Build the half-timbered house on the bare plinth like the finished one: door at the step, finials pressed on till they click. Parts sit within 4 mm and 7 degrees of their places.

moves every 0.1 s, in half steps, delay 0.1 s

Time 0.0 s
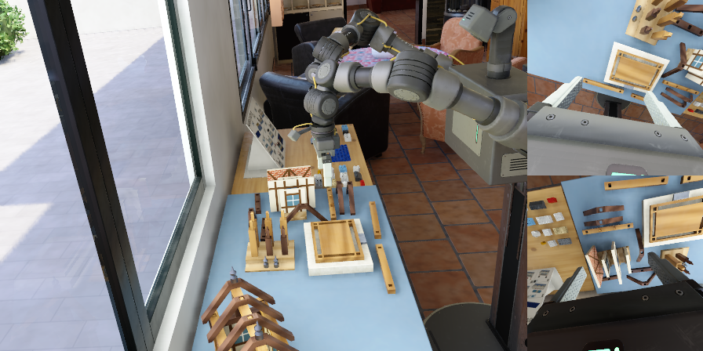C525 R537665683500600500505500400110e583584724 L530663586500600500495500600110e582585551

hold
B500500506
B500500521
R500500498 L500500498 B500500537
L500500492 B500500543
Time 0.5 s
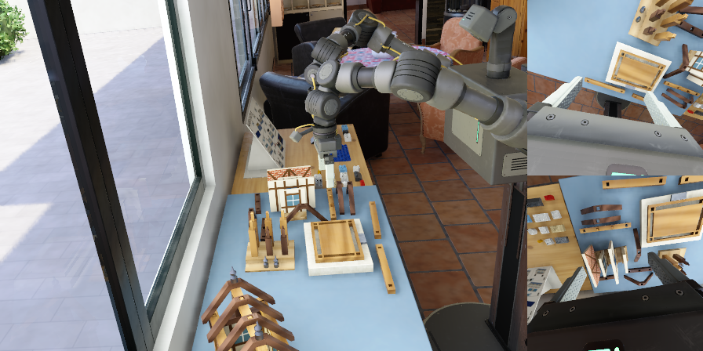C525 R535665679500600500508500400110e581584722 L532662582500600500492500600110e583585549

R500498492 B500500536
L502500498 B501500518
R502500506 L501498508 B509500503
B523500497
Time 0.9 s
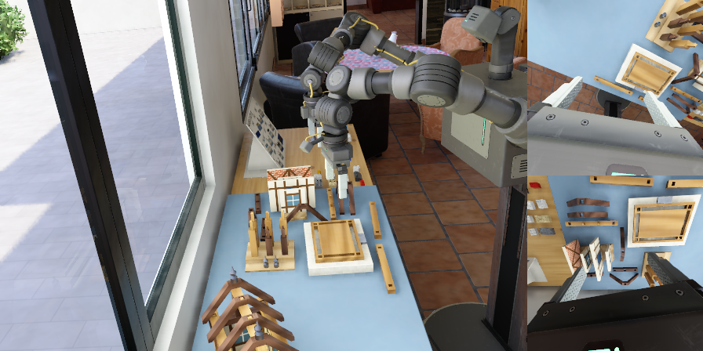C525 R531665664500600501517501401110e572584711 L536663568500600501483499599110e591585539

L493502507 B539500498
B549500500
B553500500
B548500500
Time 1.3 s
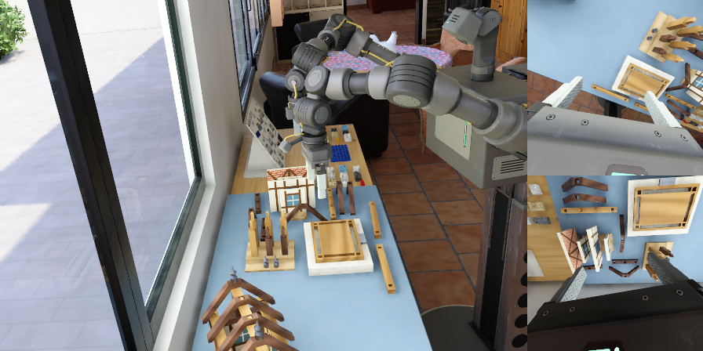C525 R515665664500600500516500401110e558584710 L519663567500600500484500599110e577585538

B536500500
B519500500
hold
hold
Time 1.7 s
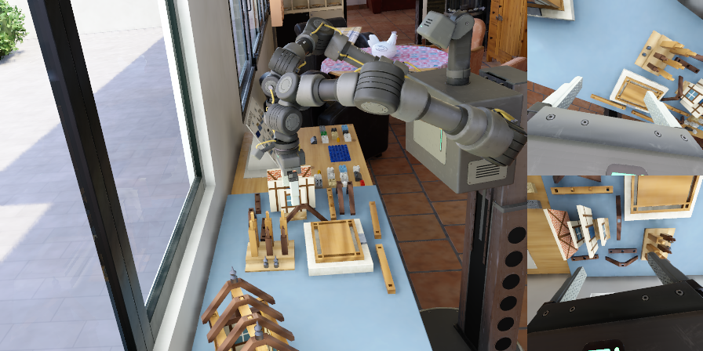C525 R500666662501600500516500401110e543584708 L504664565501600500484500599110e562585535

hold
hold
hold
hold
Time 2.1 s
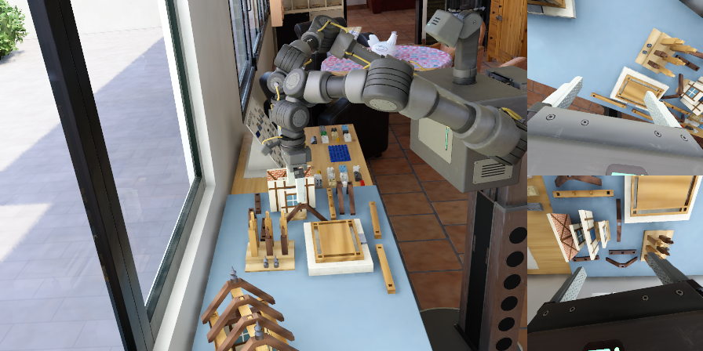C525 R503665662499600500516500401110e543584708 L508662565500600500484500599110e562585535

hold
hold
hold
hold
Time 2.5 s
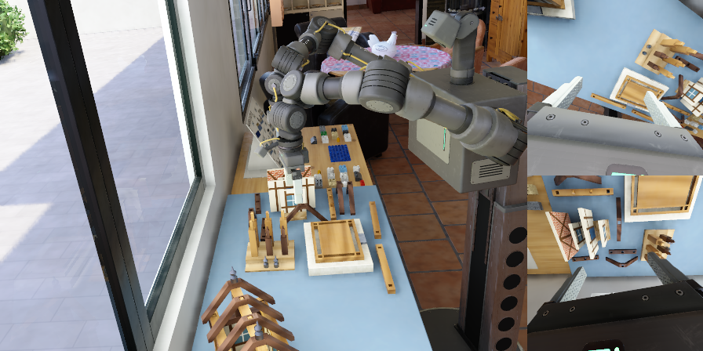C525 R503665662500600500516500401110e543584707 L507662565500600500484500599110e562585536

R495510492500492500460
R495518484500484500460
R496528472500474500460
R497534462500466500460
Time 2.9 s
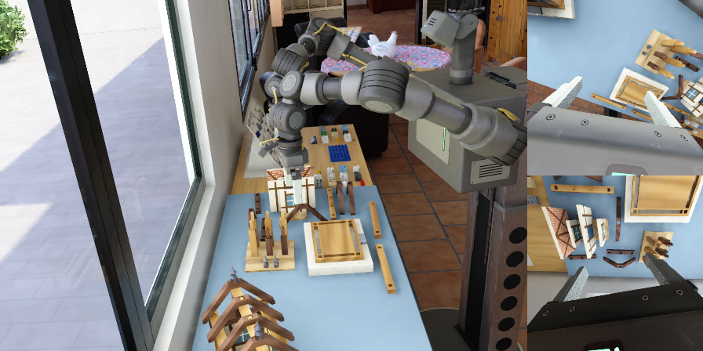C525 R502667660500600500523500403096e542585706 L506663565500600500484500599110e562585535

R496538457500462500460
R494540457500460500460
R493540459500460500500
R493540459500460500500
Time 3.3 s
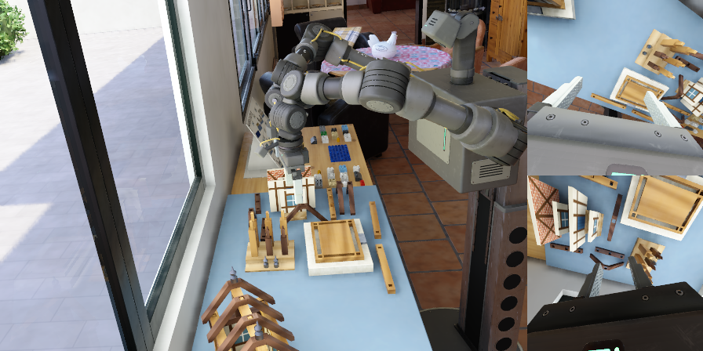C525 R501675651500600500549500413039e539589700 L507663565500600500484500599110e562585535

R494538457498460500500e485514459
R494538457498462500500
R496540457500462500500
R493540459500460502500
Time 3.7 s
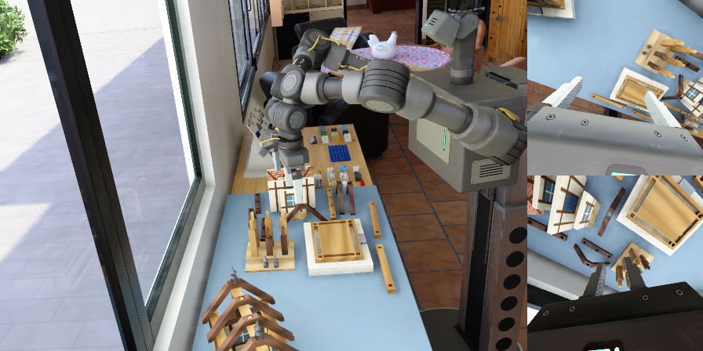C525 R500683642500600500571500429034e535592691 L507663565500600500484500599110e562585535

R493540459500460502500
R493540459500460500500
R496540457500460500500
R494540457498460500500
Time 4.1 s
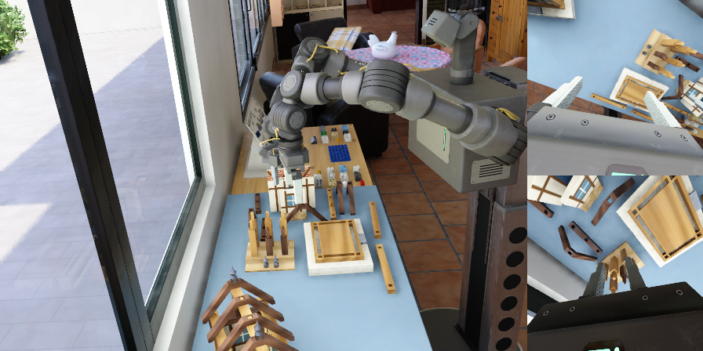C525 R498692634500600500588500452034e533597682 L507663565500600500484500599110e562585535

R493538459500462500500
R495538459500462500500e491534461
R495536461500464500500
R495532467500468500500
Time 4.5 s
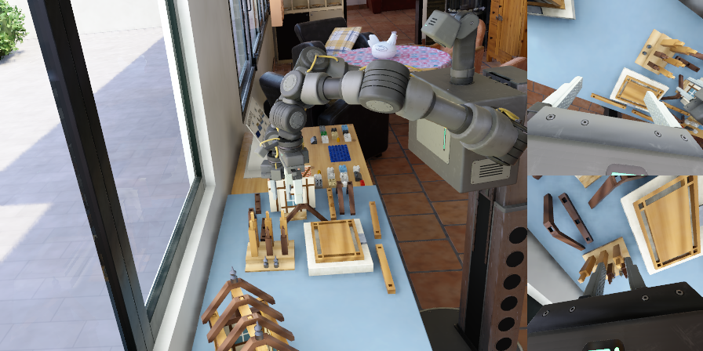C525 R497700625501600500598500478034e531603673 L507663565500600500484500599110e562585535

R496524476500476502500
R500516482498484502500
R499508490498492500500e496516498
R498502498500496500500e496516502
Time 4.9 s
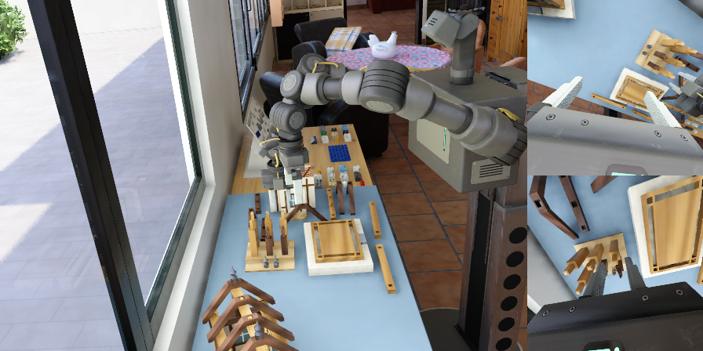C525 R497704621500600500600500494034e530607667 L507663565500600500484500599110e562585535

R500502500
hold
hold
hold
hold
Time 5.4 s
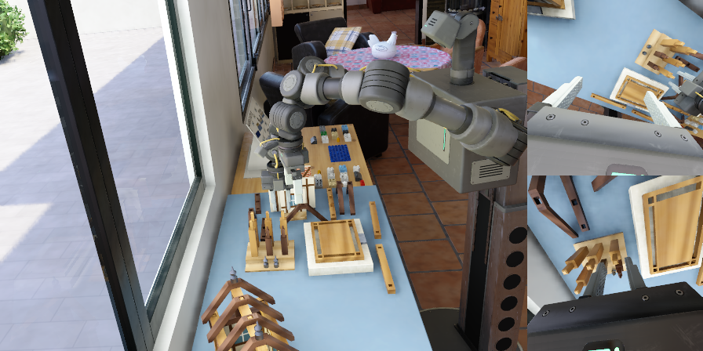C525 R497705620500600500600500495034e530609667 L507663565500600500484500599110e562585536

R500510500
R502524500
R502540500
R502550500
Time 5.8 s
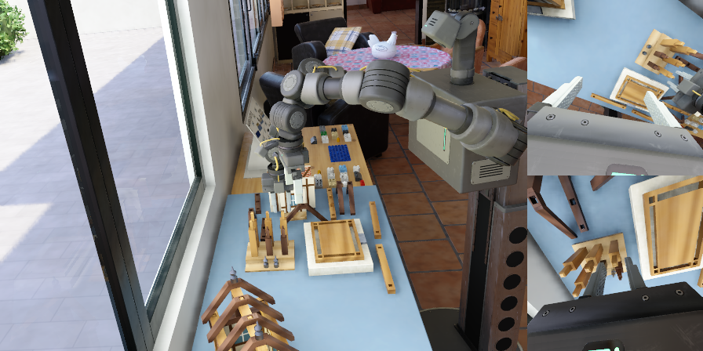C525 R497708620500600500600500495034e530611667 L507663565500600500484500599110e562585536

R500554500
R500552500
R500538502
R502524500
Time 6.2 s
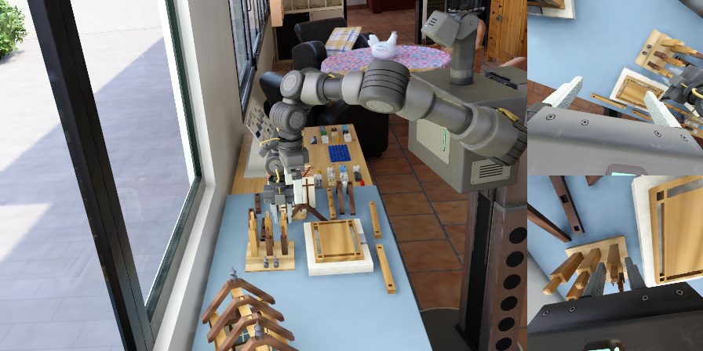C525 R497719620500600500600500495034e528618666 L507663565500600500484500599110e562585536

hold
R500502500
hold
hold
R500500500500500500466
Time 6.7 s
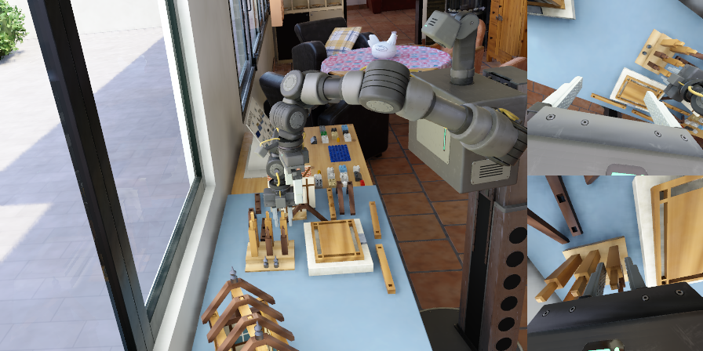C525 R497721620500600500600500495034e528621666 L507663565500600500484500599110e562585535

hold
hold
hold
R500492500 L509500491
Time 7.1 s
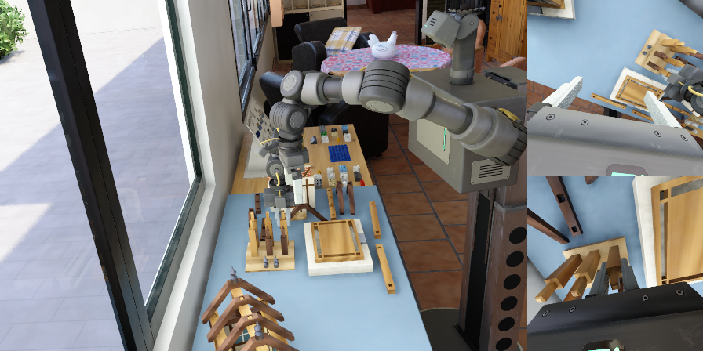C525 R497721620500600500600500495021e528621666 L507663565500600500484500599110e562585536

R500478500 L520500474500504500500
R502462500 L538500451500506500500
R504450500 L556500429500508500500
R514438503e507452515 L570500414500510500500
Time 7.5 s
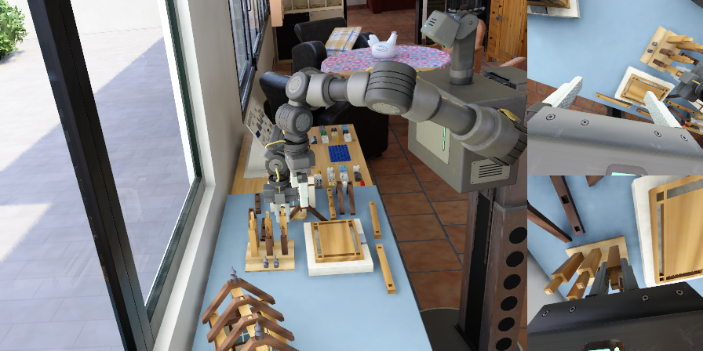C525 R497716621500600500600500495021e528618666 L512663558500600500487500599110e564584529

R531430509e510440529 L574500410500512500500e561486399
R557434517e510438545 L574500410500512500500e570476412
R580450527e509450557 L574500412500510498500e573480420
R596466532500498500500e509462559 L572498412500510498500e573490420
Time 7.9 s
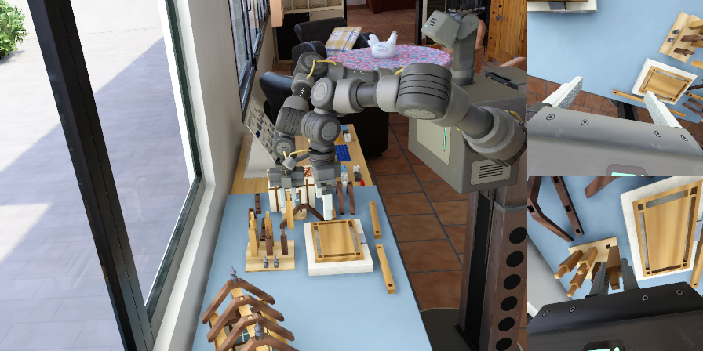C525 R505703623500600500600500495021e530607672 L527663540499600500495500600110e576581509

R601480535e507472557 L572502410500510498500e573502420
R603490535500498498500e506480549 L572502408500512500500e577506422
R604498533500498498500e505488539 L572502410500512500500e578510428
R604508533e504496528 L570502414500510500500
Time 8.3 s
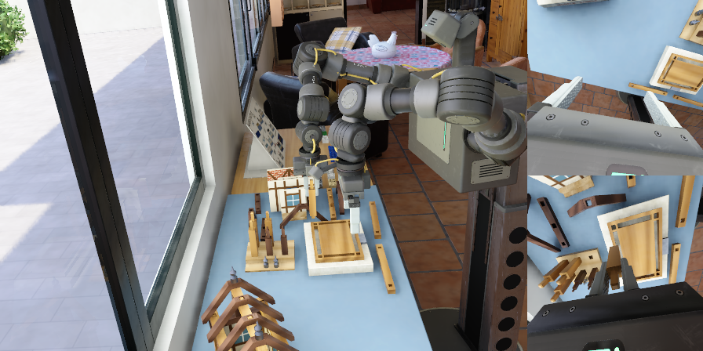C525 R525699630499600500600501496021e531601683 L541664522500600501503499600110e592581492

R603516535500498498500e501504516 L561500423498508500500
R596524532e497510506 L549500438498508498500
R584526527500498498500 L536500453
R566524522 L523502470500502498500
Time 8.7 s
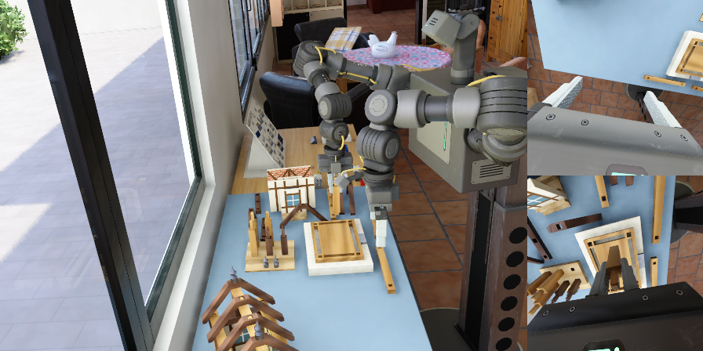C525 R545702637499600500600501497021e531601688 L554664507500600500509500600110e607584481

R547518516 L509500487500502500500
R531512511
R516506505
hold
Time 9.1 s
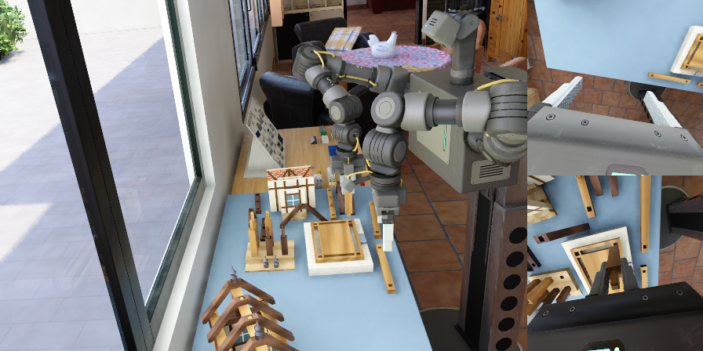C525 R554706640500600500600500498021e530603686 L556664504500600501510499600110e611585478

L500500500
hold
hold
hold
hold
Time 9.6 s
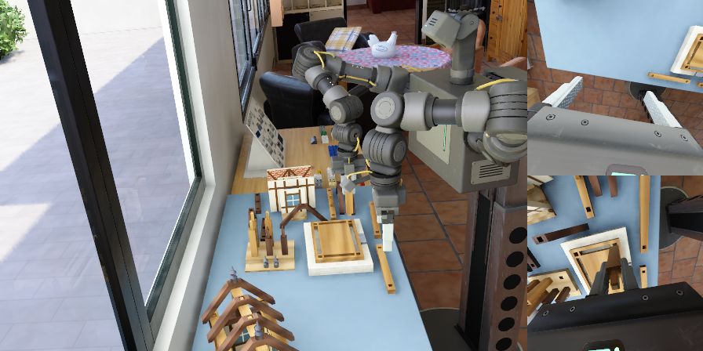C525 R554706640500600500600500498021e530604686 L556664504500600500510500600110e610585478

R500502502500498500500
R502506502
R502508500
R500510500
R500512500
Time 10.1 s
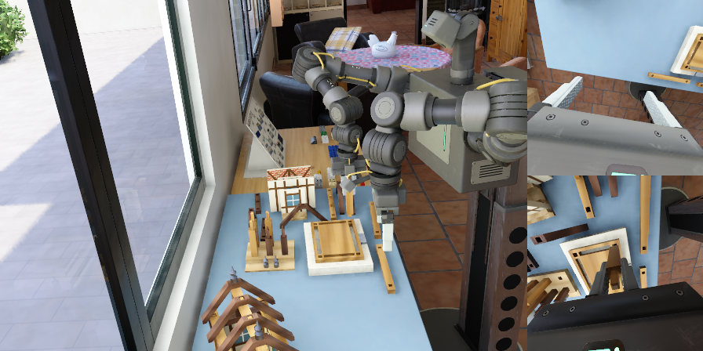C525 R555707640500600500600500499021e530605685 L556664504500600500510500600110e610585478

R500516500
R500518500
R500518500
R500516500
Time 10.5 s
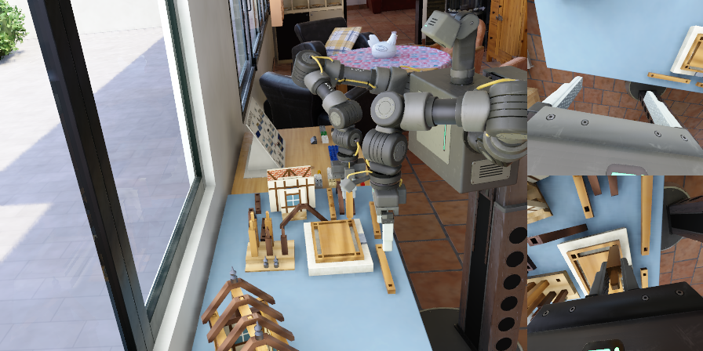C525 R554711640500600500600500499021e529608685 L556664504500600500510500600110e610585478

R500512500
R500510500
R502508500
R502510500
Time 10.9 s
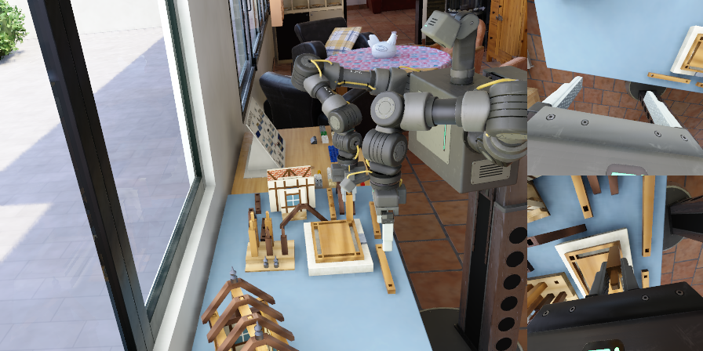C525 R554713640500600500600500499021e528610684 L556664504500600500510500600110e610585478

R500512500
R500510500
R500506502
hold
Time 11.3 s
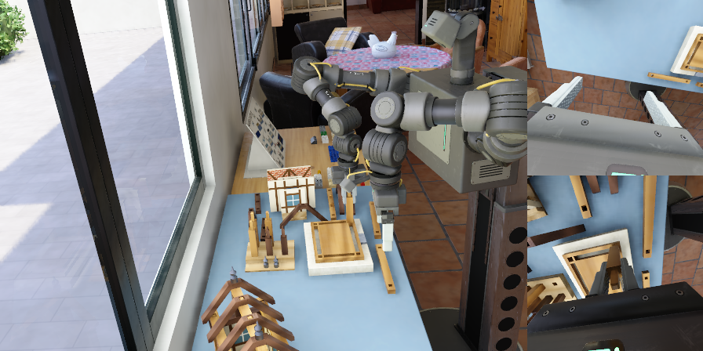C525 R554715640500600500600500499021e528613684 L555664504500600500510500600110e610585478

hold
R500500500500500500513
hold
hold
